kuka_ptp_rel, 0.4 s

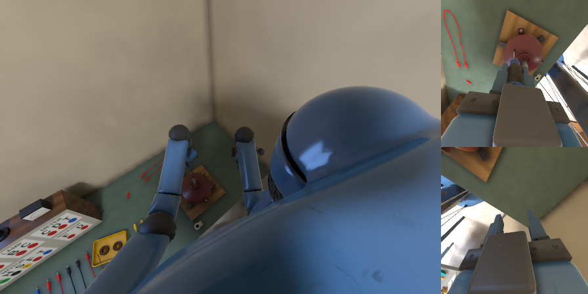R joints 31 -4 117 0 -112 -80, 351 -379 200, 0 0 -100, 75 -66 0, 52. L joints -44 35 69 0 -104 -33, 483 -167 245, 0 0 -100, -97 -24 0, 30. Torso joints 817. Base. Camera 86 -45 951, 44 -35 -83, -62 -78 0

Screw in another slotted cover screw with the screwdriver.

L: PTP_REL {A1 1.67, A2 -3.04, A3 5.50, A4 -0.23, A5 -2.34, A6 45.24}
L: GRIP(20.3)
